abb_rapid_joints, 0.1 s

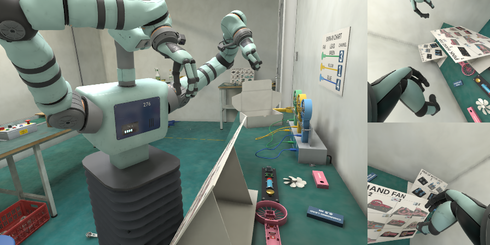R joints 145 56 -92 109 -111 103 -123, 431 -52 414, 0 0 -100, 99 -15 0, 35, tips 12 15 104, 18 63 106, 4 63 105. L joints -32 114 83 114 -99 90 146, 404 305 433, 30 30 -91, -70 71 0, 13, tips 14 -22 90, 14 -57 92, 6 -37 62. Torso joints 222. Base. Camera 823 -398 485, -73 63 -27, 66 74 -7
T_ROB_R: MoveAbsJ [144.9,56.1,-91.6,109.4,-111.3,102.6,-122.8], vmax, fine, tool0;
T_ROB_R: g_MoveTo 35.3;
T_ROB_R: Set_thumb [12.3,15.0,104.3];
T_ROB_R: Set_index [18.0,62.8,105.6];
T_ROB_R: Set_middle [3.7,63.0,105.2];
T_ROB_L: MoveAbsJ [-32.2,114.4,83.3,114.3,-99.3,89.9,146.4], vmax, fine, tool0;
T_ROB_L: g_MoveTo 12.6;
T_ROB_L: Set_thumb [14.3,-21.5,90.2];
T_ROB_L: Set_index [14.5,-56.8,91.9];
T_ROB_L: Set_middle [5.6,-36.7,62.1];
Set_torso [221.9];
Set_base [0.0,0.0,0.0];

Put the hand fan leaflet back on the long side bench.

T_ROB_R: MoveAbsJ [144.8,56.4,-91.7,109.6,-111.3,102.6,-122.9], vmax, fine, tool0;
T_ROB_R: g_MoveTo 35.2;
T_ROB_R: Set_thumb [12.5,14.8,103.9];
T_ROB_R: Set_index [18.0,62.4,105.6];
T_ROB_L: MoveAbsJ [-32.2,114.6,83.3,114.3,-99.4,89.9,146.6], vmax, fine, tool0;
T_ROB_L: g_MoveTo 13.1;
T_ROB_L: Set_thumb [13.7,-21.6,90.2];
T_ROB_L: Set_index [14.5,-56.8,91.8];
T_ROB_L: Set_middle [5.6,-36.7,62.2];
Set_base [0.6,-3.3,0.5];
